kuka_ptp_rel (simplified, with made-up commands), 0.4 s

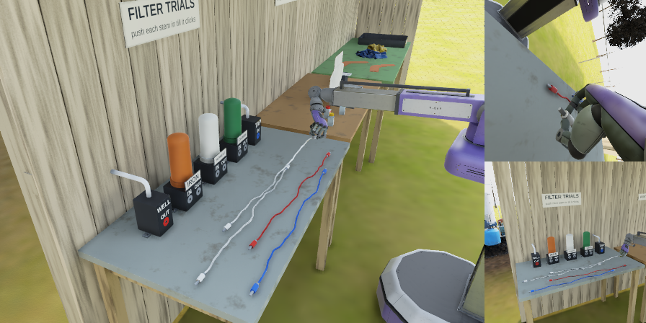R joints -5 85 266 41 -108 -160, 719 185 64, 18 47 -86, -93 36 0, 0, tips 17 37 103, 19 61 103, 7 33 70, -8 28 64, -17 31 56. Torso joints 674. Base. Camera -10 1670 837, 54 -69 -48, -79 -62 -1

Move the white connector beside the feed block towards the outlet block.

PTP_REL {A1 4.29, A2 -2.78, A3 35.4, A4 -2.47, A5 -0.71, A6 -5.79}
